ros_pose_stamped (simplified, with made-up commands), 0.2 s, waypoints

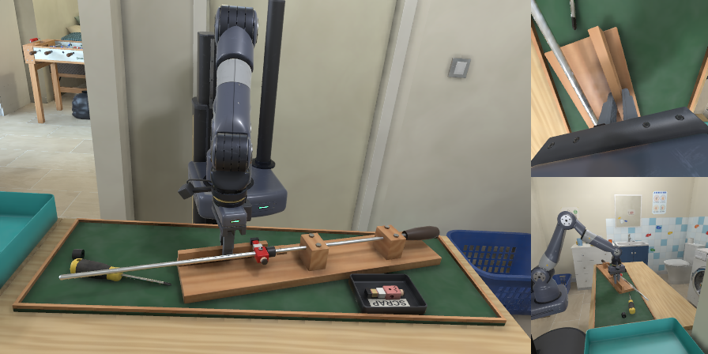R 517 -108 832, 0 0 -100, -100 -1 0, 13. Base. Camera 1200 -274 1332, -86 30 -42, 29 95 8
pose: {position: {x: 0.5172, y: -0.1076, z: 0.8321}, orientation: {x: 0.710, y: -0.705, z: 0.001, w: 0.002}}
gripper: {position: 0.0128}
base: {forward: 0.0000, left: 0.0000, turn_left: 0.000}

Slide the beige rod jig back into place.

pose: {position: {x: 0.4996, y: -0.0973, z: 0.8325}, orientation: {x: 0.694, y: -0.720, z: -0.001, w: 0.002}}
gripper: {position: 0.0000}
base: {forward: 0.0000, left: -0.0001, turn_left: 0.000}
